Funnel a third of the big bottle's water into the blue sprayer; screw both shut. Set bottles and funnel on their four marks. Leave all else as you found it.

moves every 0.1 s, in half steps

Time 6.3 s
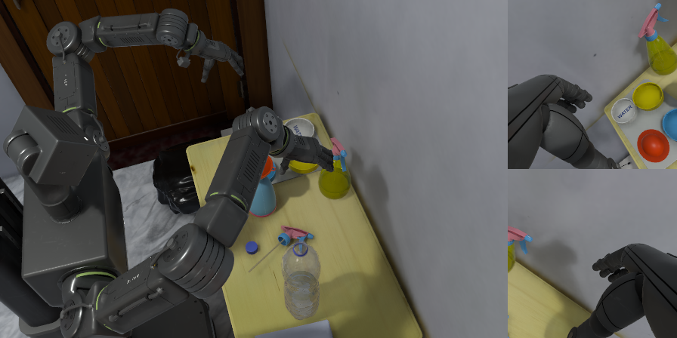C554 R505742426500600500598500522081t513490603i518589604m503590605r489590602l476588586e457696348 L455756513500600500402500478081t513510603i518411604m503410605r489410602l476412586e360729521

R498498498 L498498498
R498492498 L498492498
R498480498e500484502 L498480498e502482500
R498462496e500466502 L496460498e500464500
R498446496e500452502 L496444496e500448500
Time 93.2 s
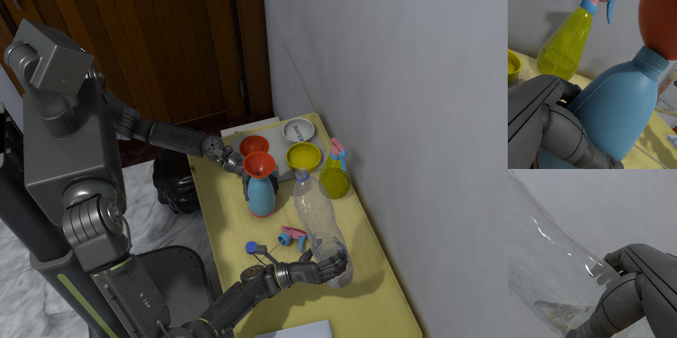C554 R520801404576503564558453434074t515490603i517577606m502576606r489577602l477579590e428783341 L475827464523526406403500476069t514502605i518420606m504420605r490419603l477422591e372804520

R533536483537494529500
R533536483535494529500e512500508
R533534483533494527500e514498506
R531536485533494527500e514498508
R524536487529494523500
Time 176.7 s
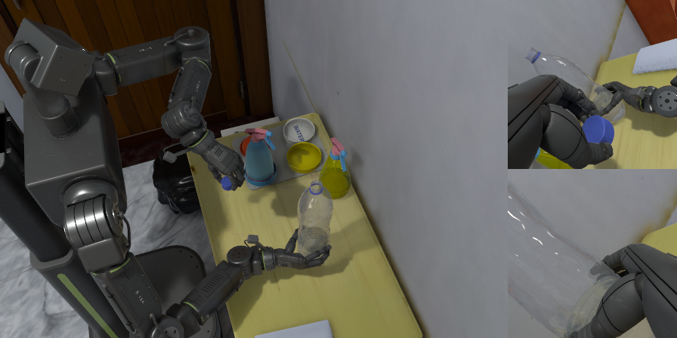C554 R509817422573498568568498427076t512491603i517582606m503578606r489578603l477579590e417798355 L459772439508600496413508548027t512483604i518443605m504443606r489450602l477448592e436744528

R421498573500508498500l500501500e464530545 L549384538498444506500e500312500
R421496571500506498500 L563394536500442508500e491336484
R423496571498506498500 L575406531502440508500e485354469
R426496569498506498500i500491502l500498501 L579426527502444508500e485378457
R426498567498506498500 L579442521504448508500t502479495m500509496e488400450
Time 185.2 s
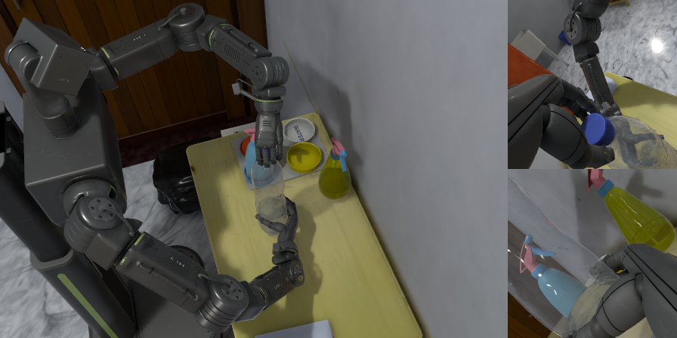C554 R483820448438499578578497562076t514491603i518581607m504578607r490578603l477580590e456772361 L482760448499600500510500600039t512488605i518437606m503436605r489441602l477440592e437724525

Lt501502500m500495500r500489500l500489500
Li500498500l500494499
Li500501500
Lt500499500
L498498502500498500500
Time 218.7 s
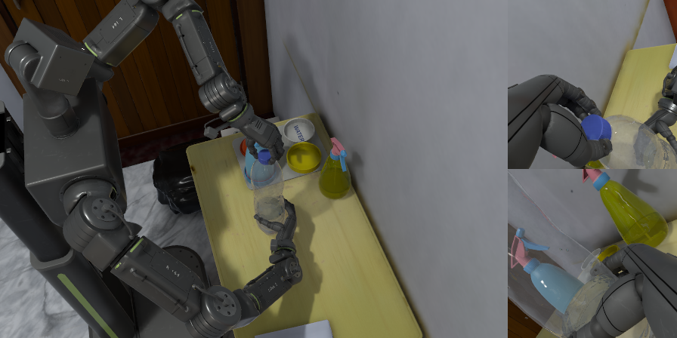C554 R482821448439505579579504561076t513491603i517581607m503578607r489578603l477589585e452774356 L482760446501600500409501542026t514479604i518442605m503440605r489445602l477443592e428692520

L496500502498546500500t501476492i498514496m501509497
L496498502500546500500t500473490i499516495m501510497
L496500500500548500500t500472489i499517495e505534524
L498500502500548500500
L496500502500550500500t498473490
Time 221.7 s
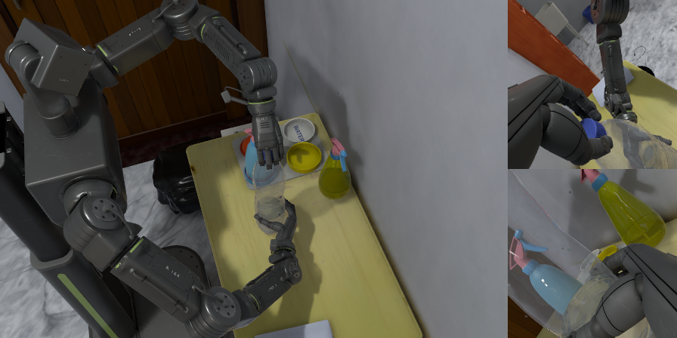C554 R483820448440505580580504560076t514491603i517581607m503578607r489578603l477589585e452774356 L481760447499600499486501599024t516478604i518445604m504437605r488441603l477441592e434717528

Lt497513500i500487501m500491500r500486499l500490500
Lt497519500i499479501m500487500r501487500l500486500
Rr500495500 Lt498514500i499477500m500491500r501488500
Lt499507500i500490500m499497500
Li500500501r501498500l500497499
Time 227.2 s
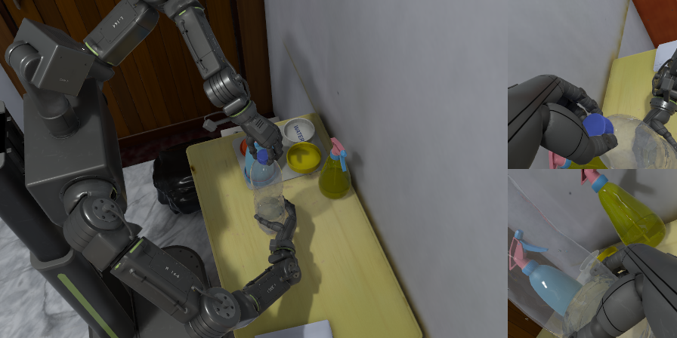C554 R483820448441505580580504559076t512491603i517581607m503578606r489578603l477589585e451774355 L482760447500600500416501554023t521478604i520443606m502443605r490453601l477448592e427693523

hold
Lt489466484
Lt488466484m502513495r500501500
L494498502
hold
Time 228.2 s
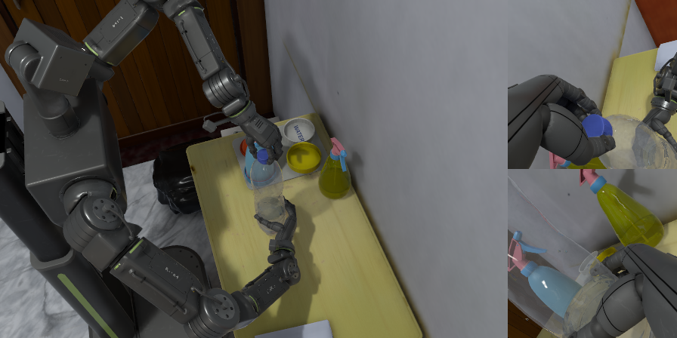C554 R483820448442505581581504558076t512491603i517581607m503578606r489578603l477589585e451774355 L481760447500600500415501553024t518479604i519443605m502442606r490452601l477448592e427693523

hold
R496498502t500513502i501489502m500495500r500496500
Rt500503501i500497501m500498500r500499500
Rt500499500i500501500m500501500r500501500
Rt500499500i500501500m500501500r500501500l500502499
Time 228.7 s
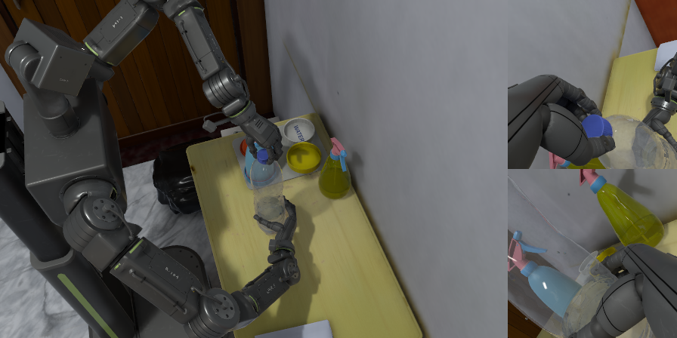C554 R483820448442505581581504558081t512488602i517583606m503580606r489580603l477589585e451774355 L481760447500600500415500553024t516479604i519443605m502442606r490452601l477448592e427693523

Rt500499500i500501500m500502500r500502500l500503498 L498498502
Rt500499500i500502499m500501500r500502500l500503498 Lt493465484i498520493m502515494r501505498
Rt500496499i500507497m501507500r500508500l500504497
Rt500493496i501516491m501516495r501515497l500508493 Lt501465485i498516494
Rt500490494i501525483m501521490r501520492l498513487 Lt505464485m501515494
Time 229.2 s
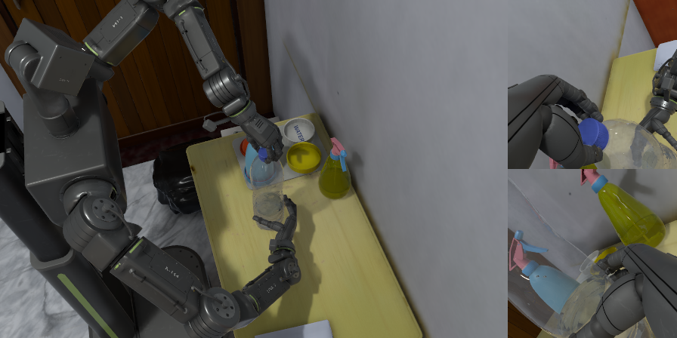C554 R483820448441505580581504559081t513484601i517592602m503592604r489592601l477595580e451774355 L481760447500600500416500554024t500481603i519448605m505441606r489446603l477448592e427693523

Rt501489493i501522484r501513493
Rt499493495i501510492m500508494r500507494 Lt512464486i498513495m500514494r501510496
Rt500497497i500500501m500502498r500504497l499503496 Lt513464486
Ri500495505l500501499 Lt514463486
Rr500502499l500499501
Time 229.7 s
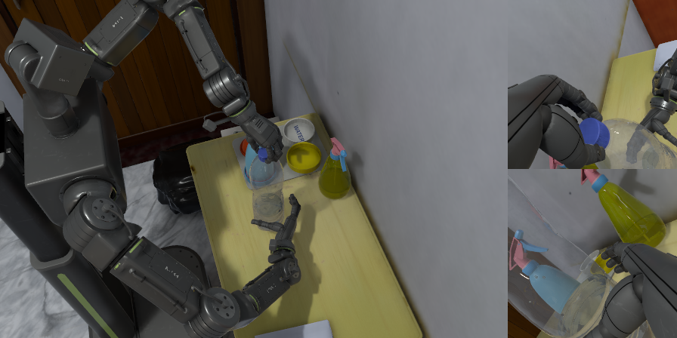C554 R483820448441505580580504559081t513475594i518605594m504604596r489604594l475603573e451774355 L481760447500600500416500554025t505482604i518447605m505441606r490447602l477448592e427693523

Rl500499502 Lt513462485i499515494m499514495r501508497
R500498500l501497503
R502498496l501498502
R506498490 Li499518493
R513498480
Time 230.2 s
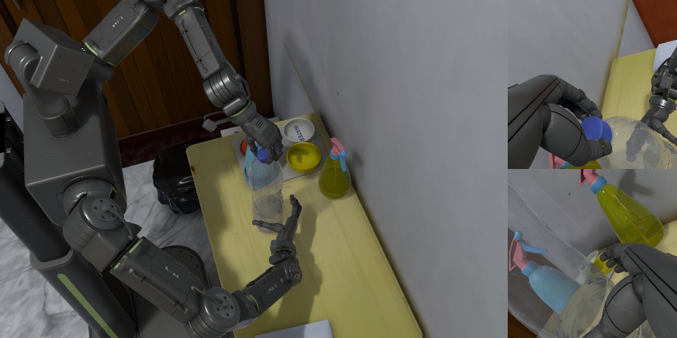C554 R483820447441505580580504559081t513475594i518604595m504604596r489604593l476599577e451774355 L481760447500600500416500554024t513480605i519445605m504442606r490450601l477448592e427693523

R523494469
R532490457 Lt502472490i498515495m501512496r500503499
R540486447 Lt502474491i498513496m501511496
R542482441 L498496500
R540480443 L498492502i498514495
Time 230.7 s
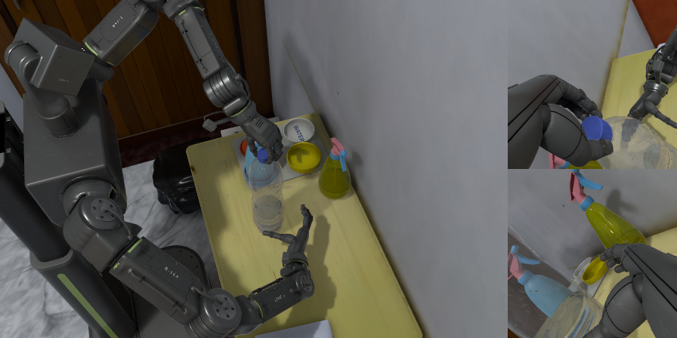C554 R491818437441505580581504559081t513475594i518604595m504604596r489604593l476599577e452771353 L481760447500600500416500554026t514481605i519444606m504441606r490450601l477448592e427693523

R534480451 L498486504
R525484465 L502482508498498498500t501472490i498516494m500512495r501504499
R515488477 L506480512498496498500t502469488i499518494m500513495
R506492490 L511480518496494500500t502465485i499520492m501514494r501505498
L517476527496494500500t502464484
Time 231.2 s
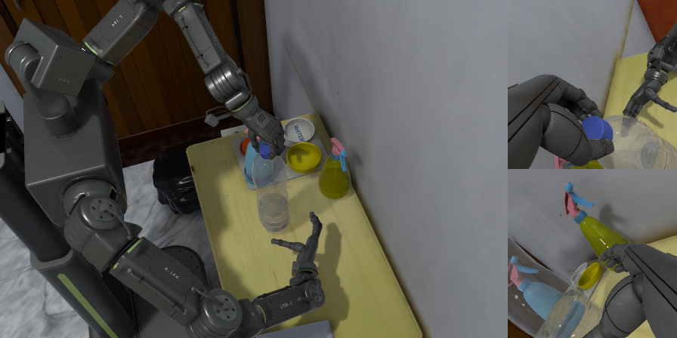C554 R496816430441505580580504559081t513475594i518604595m504604596r489604593l476599577e453768352 L483757449500600498415501552025t514481605i519444605m503442605r490451601l477448592e426693525

L523476535496492500500i498520492
L529474543496488500500
L534478553494486502500
L538480559494484502500e491512526
L540484565494484502500e491514526
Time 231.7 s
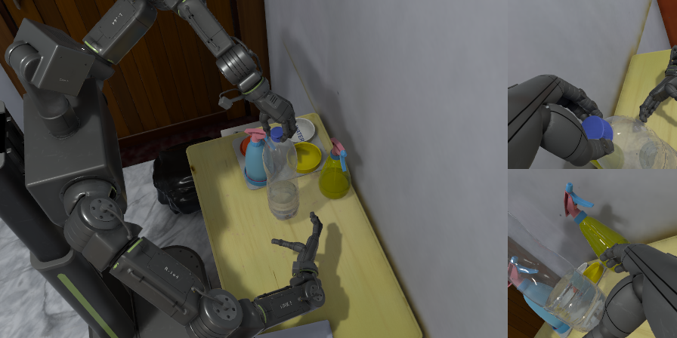C554 R496816430441505580580504559081t513475594i518604595m504604596r489604593l476599577e453768352 L491753459499600494410502544025t514481605i519445605m504442605r490451601l477448592e424695530

L540484569494482502500e491514524
L537484575494482502500e489516526
L535482579494480502500e489516526
L533480581496480502500e489514524
L531480583498480502500e491514522
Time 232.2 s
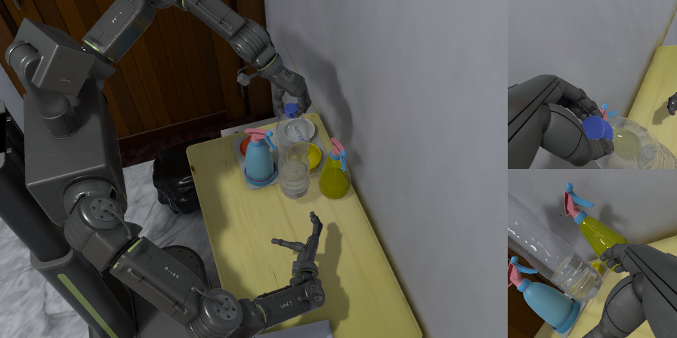C554 R496816430441505580580504559081t513475594i518604595m504604596r489604593l476599577e453768352 L500750475498599490405502531025t515481605i519445605m504442605r490451601l477448592e422698536

L527482581498482504500t500464484e491512518
L523482581500484504500e491510516
L517484583502484502500e489508516
L515484585502482502500e487508518
L511488584504482502500e487508518
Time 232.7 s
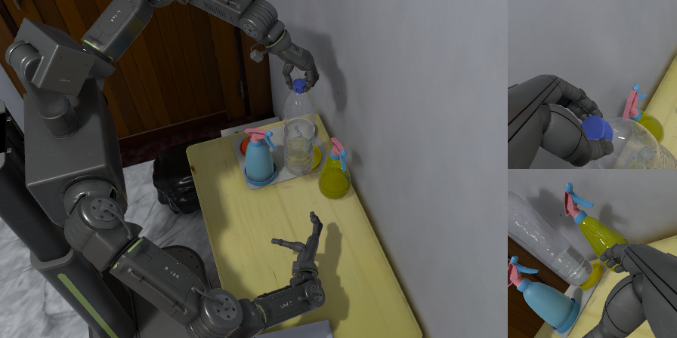C554 R496816430441505580580504559081t513475594i518604595m504604596r489604593l476599577e453769352 L506748493497599490402499518025t514481605i519445605m504442605r490451601l477448592e419700540

L507490584504484502500e489508516
L503496584506486500500e485506518
L501498586506486498500e483508519
L497500586508486498500e483508519
L495504584508486498500e483508517
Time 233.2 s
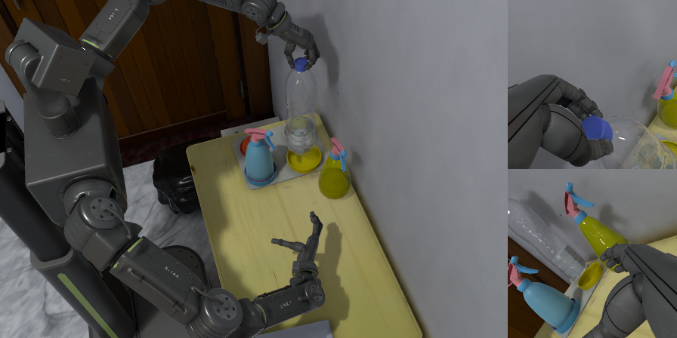C554 R496816430441505580580504559081t513475594i518604595m504604596r489604593l476599577e453768352 L507748512498600494400499507025t514481605i519445605m504442605r490451601l477448592e415702545

L493506576508488498500e485508516
L492506566506488498500e488508514
L492506556506490498500e490508512
L492506550506492498500e490508512
L493504540506494498500e494506508
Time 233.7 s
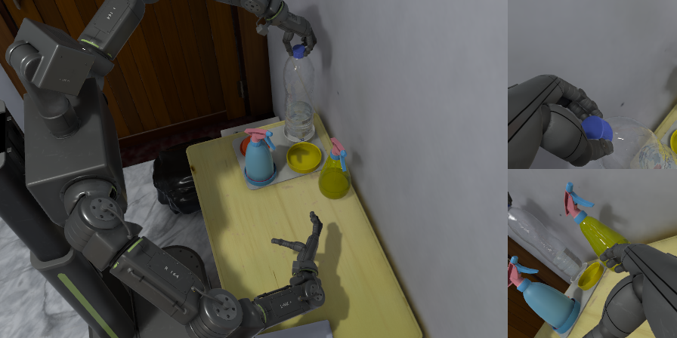C554 R496816430441505580580504559081t513475594i518604595m504604596r489604593l476599577e453769352 L507751526500600498400500499025t514481605i519445605m504442605r490451601l477448592e411703548

L493504530504496498500e496504506
L493502522
L494498514502498498500
hold
hold
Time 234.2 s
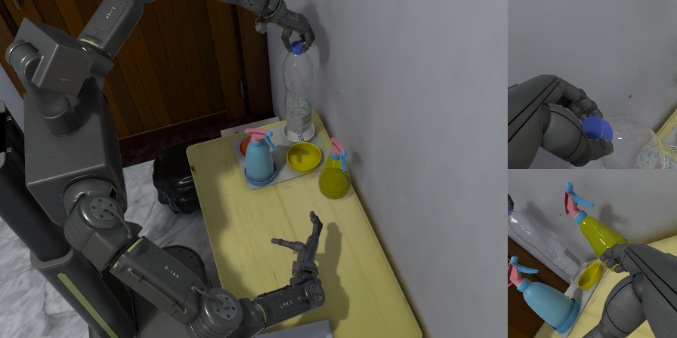C554 R496816430441505580580504559081t513475594i518604595m504604596r489604593l476599577e453768352 L506752530501600500400501497025t514481605i519445605m504442605r490451601l477448592e409704550

hold
L498496498
hold
R498498498
R498496496
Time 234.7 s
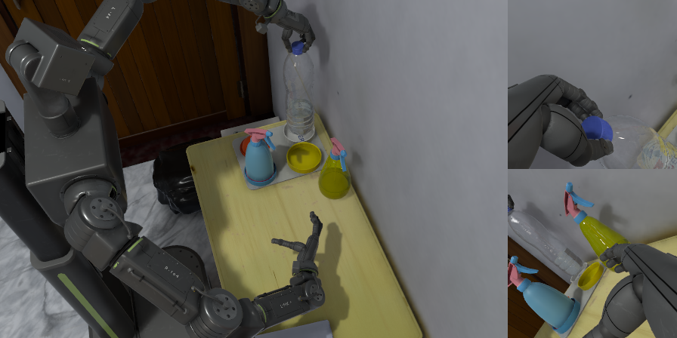C554 R496816430441505580580504559081t513475594i518604595m504604596r489604593l476599577e453768352 L506752530501600500400501497025t514481605i519445605m504442605r490451601l477448592e409704550

hold
hold
hold
hold
hold
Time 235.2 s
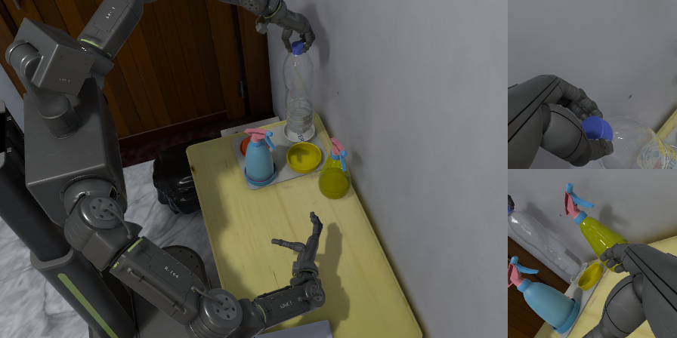C554 R496815430441505580580504559081t513475594i518604595m504604596r489604593l476599577e453768352 L506752530501600500400501497025t514481605i519445605m504442605r490451601l477448592e409704550

hold
Lr501506497
hold
hold
Rt500501501i500498501m500499500r500499500
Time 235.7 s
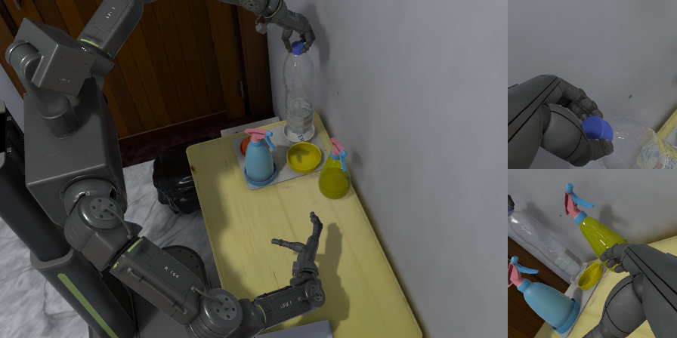C554 R496815430441505580580504559081t513475594i518604595m504604596r489604593l476599577e453768352 L506752530501600500400501497025t514481605i519445605m504442605r490451601l477448592e409704550

Rt501505504i501494505m500496503r500488504l500499501
Rt500509507i502490508m501492506r500452500l501476512
Rt500512507i502489507m502488508r501436480l505444504
Rt500510505i501490505m502489506r502445460l506437478
Rr502473463l504458465
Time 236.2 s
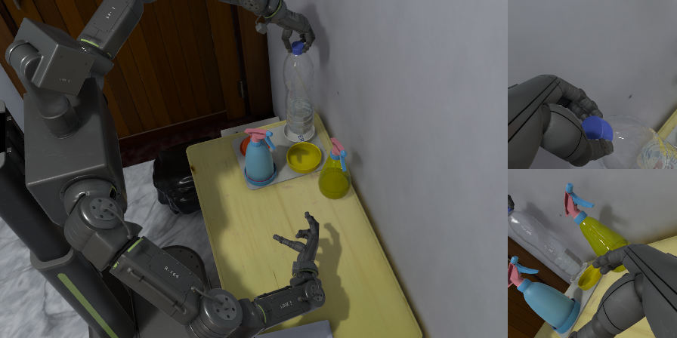C554 R496815430441505580580504559081t513488602i520591603m505591604r491536569l481538573e453768352 L506752530501600500400501497025t514481605i519445605m504442605r490451601l477448592e409704550

Rt500503501r501494481l502485471
Rm500499501r501499493l501499486
Rr500501497
Rr500500498
Rr500500499
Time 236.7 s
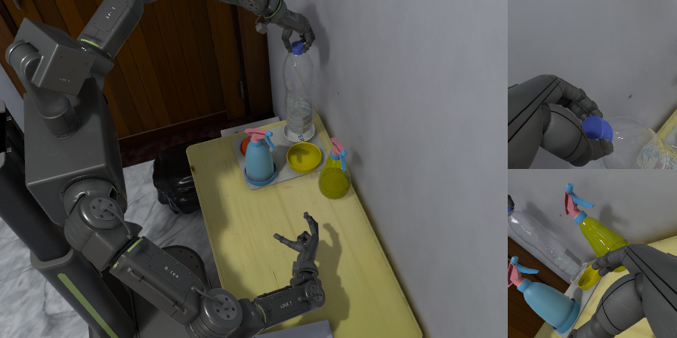C554 R496815430441505580580504559081t513490603i520589604m506590605r492534556l482533551e453768352 L506752530501600500400501497025t514481605i519445605m504442605r490451601l477448592e409704550

Rl500500499
hold
hold
L496496500
L498498500500500502500
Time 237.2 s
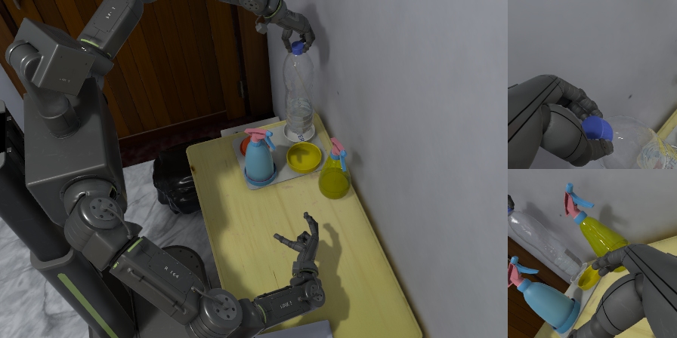C554 R496815430441505580580504559081t513490603i520589604m506590605r492534556l482533550e453768352 L506752530501600500400501497025t514481605i519445605m504442605r490451601l477448592e409704550

L500500502
L500500502500500502500
L500498502500500502500
L498498502
L498496500
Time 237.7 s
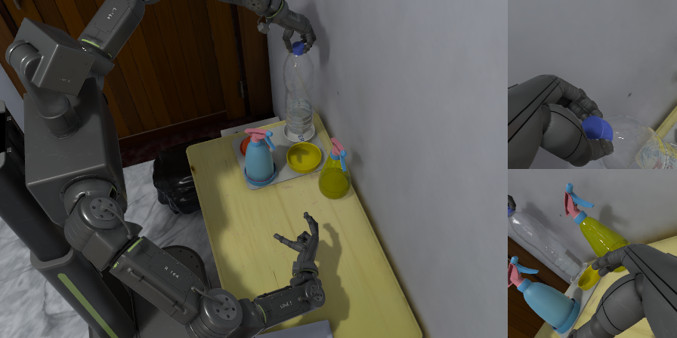C554 R496815430441505580580504559081t513490603i520589604m506590605r492534556l482533550e453768352 L507753531499600500400499497025t514481605i519445605m504442605r490451601l477448592e410705550

hold
hold
hold
hold
hold
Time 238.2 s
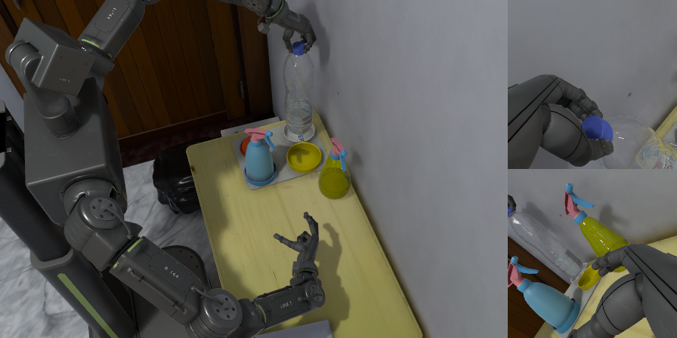C554 R496815430441505580580504559081t513490603i520589604m506590605r492534556l482533550e453768352 L507753531499600500400499497025t514481605i519445605m504442605r490451601l477448592e410705550

L496494496
hold
hold
hold
hold
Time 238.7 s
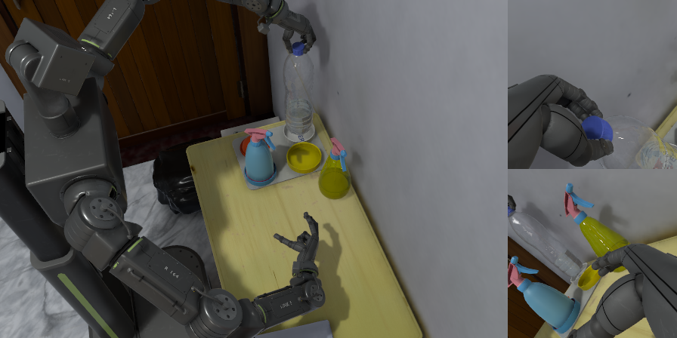C554 R496815430441505580580504559081t513490603i520589604m506590605r492534556l482533550e453768352 L507753530499600500400499497025t514481605i519445605m504442605r490451601l477448592e410705550

Rt500504501i500497501m500499500 L498496500
Rt500512502i500489502m500493500 L498498500
Rt500517501i500484501m500488500 L498502500
Rm500489500 L496504498
Rt500510500i500490500m500489500 L496508498
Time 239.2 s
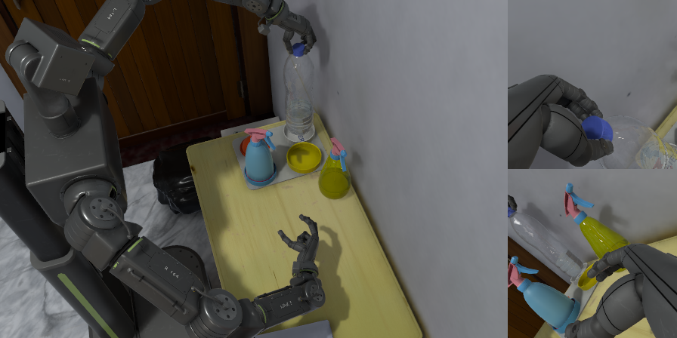C554 R496815430441505580580504559057t513506605i519573605m506578605r492534556l482533550e453768352 L507754530499600500400499497025t514481605i519445605m504442605r490451601l477448592e411705550

Rt500506500m500488500 L496508500
Rt500506500i500495500m500489500 L498510500
Ri500496500m500495500 L498508500
Rt500501500i501500500 L496508500
Rt500510499i500496500m500496499r500500499l500500499 L496508500
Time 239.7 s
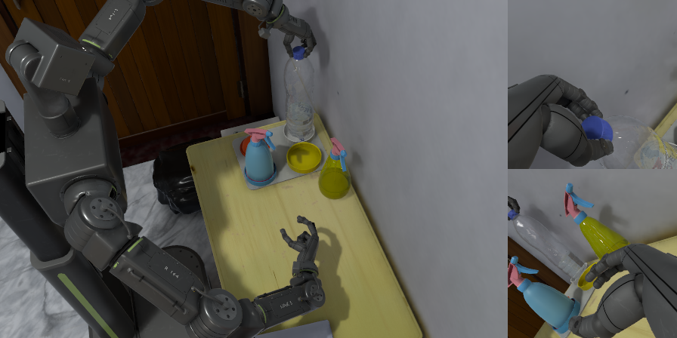C554 R496815430441505580580504559043t513512605i520568606m506568606r492534556l482533550e453768352 L507757531499600500400499497025t514481605i519445605m504442605r490451601l477448592e411706550

Rt499500500i500499500m500499500l501500500 L496508500
Rt501512498i499492499m500493498r500500498l500500499 L498508500
Rt500497500i500500499m499500500r500500501l500500501 L498508498t500464484i497521492r501505498
Rt500497500m500501500r500500501
Ri501503500r500500501l500500501 L496494498
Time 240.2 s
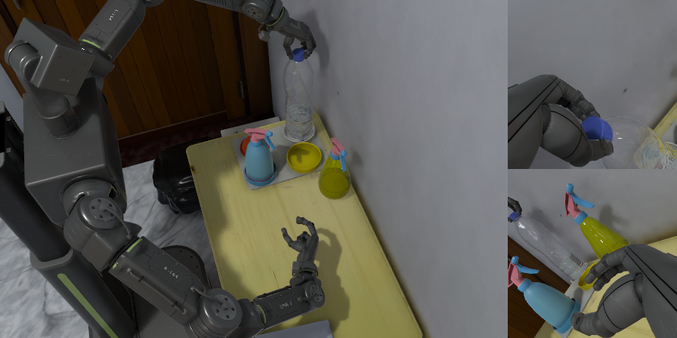C554 R496815430441505580580504559037t513515604i520565605m505565605r492534556l482533550e453768352 L507759530499600500400499497026t514481605i515444605m504442605r490451601l477448592e411707550

L498494500i501520493
hold
hold
hold
hold
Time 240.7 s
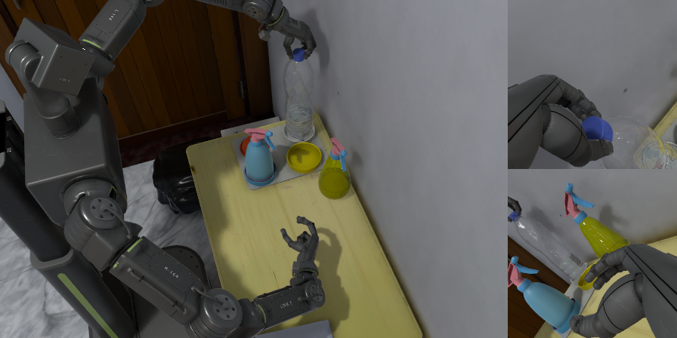C554 R496815430441505580580504559040t512513604i520566605m505566605r492534556l482533550e453768352 L507759531499600500400499497026t513481605i517444606m504442605r491451601l477448592e411707550

R498494504498504496500t500501500 L496498500t499473491i499515495m500510497r500504498
R498490512494508492500t500506500i499497500m500498500r500500499l500500499 Lt499492498i500504499m500503499r500501500
R499482524489516484500t500501500i500499500m500499500r500500499l501500500 Lt500501500i500499500m500499500r500499500l500499500
R499472534483522477500r499500500 L496496498t500501500i500498500r500498500l500498500
R500458550475530471500r500500501 L498488498t500501500i500498500m500498500r500498500l500497500
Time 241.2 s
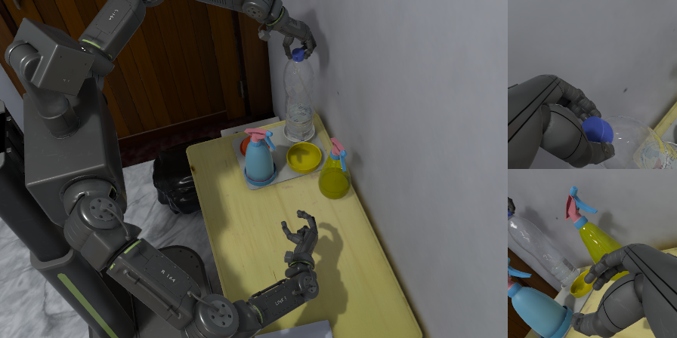C554 R497813435450517585586500551037t512515604i520565605m505565605r491534555l483533550e452766348 L507759531499600500400499497031t513484605i517442606m504440606r490449601l477447592e411707550

R502448560469536467500t500498500 L496478498t500501500i500498500m500498500r500497500l500497500
R504440566463538467500 L486468502t500505500i500495500m500494500r500490500l500492500
R506436566459538469500 L468462503t500510499i500490500m500489500r500488501l499485500
R512430566455536472500 L442462506t500507500m500492500r500487501l499486500
R518426569453532476500 L416466507t500503500m500497500r499490501l500490500
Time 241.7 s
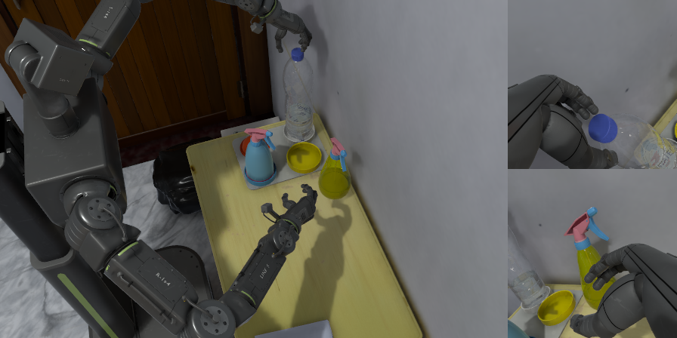C554 R500800449481550584596491527038t512514604i520565605m505565605r492534556l483533550e451759343 L501752531499600500400499497048t513492605i517432606m504430606r490435602l476431592e407705552

R524426569451530480500 L392474510e406494543
R530426569447526484500 L378480512t500498500e394504544
R536428567440522486500 L380486510e399512538
R544430566436516490500 L394490506
R550436564434512492500 L422492505
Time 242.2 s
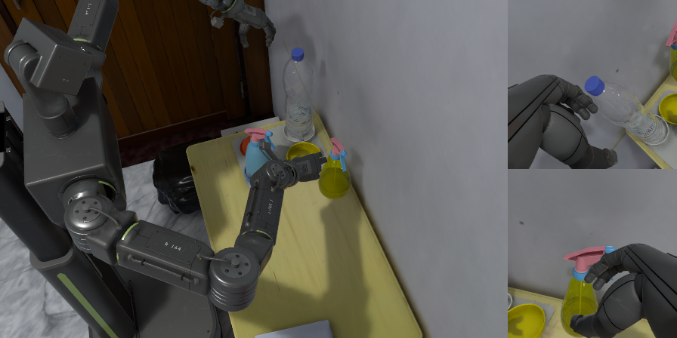C554 R508786463500582558598489516038t512514604i520565605m505565605r492534556l483533550e467740360 L477748534500600500400500497047t513490605i517431606m504431606r489431602l476429592e386706561

R558442562434506496500 L446494502
R566450558434500496500 L468496501
R572458557434494498500
R570468548442492498500
R561478540452490500500
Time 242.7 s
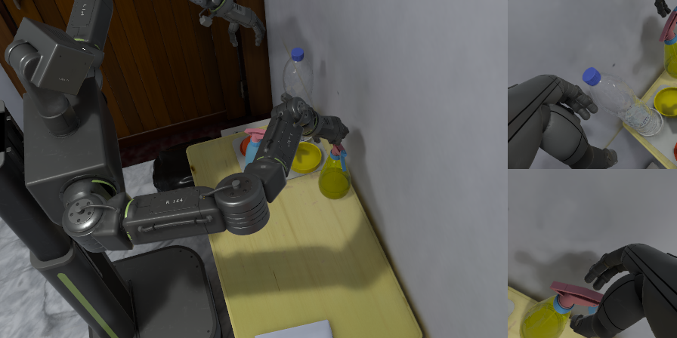C554 R523778474500599513598497521038t512514604i520565605m505565605r492534556l483533550e472722390 L472748534499600500400499497047t513490605i517431606m504431606r489431602l476429592e379709564

R545488528466492499500
R531494517478494499500
L498498496
R508500500496498498500
hold
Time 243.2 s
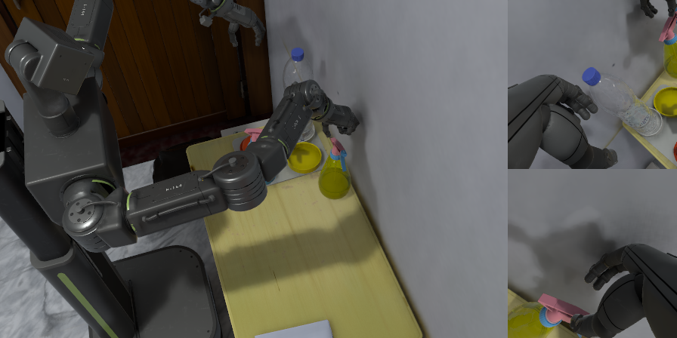C554 R529777477500600500597500525038t512514604i520565605m505565605r492534556l483533550e471722404 L472748534499600500400499497047t513490605i517431606m504431606r489431602l476429592e379709564

hold
R498500498500500500500
hold
hold
hold
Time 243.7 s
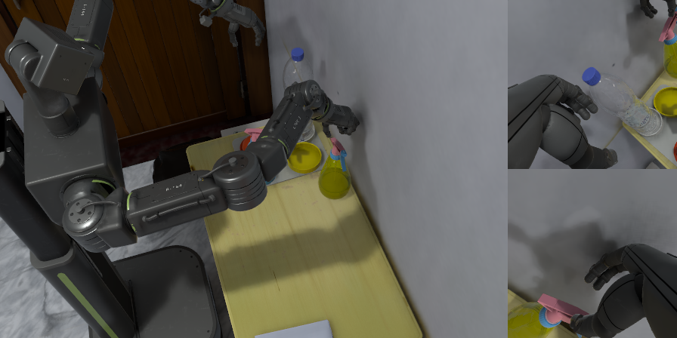C554 R529777477500600500597500525038t512514604i520565605m505565605r492534556l483533550e471722404 L472748534499600500400499497047t513490605i517431606m504431606r489431602l476429592e379709564

hold
R498498496
R498498494 L500498496
hold
hold
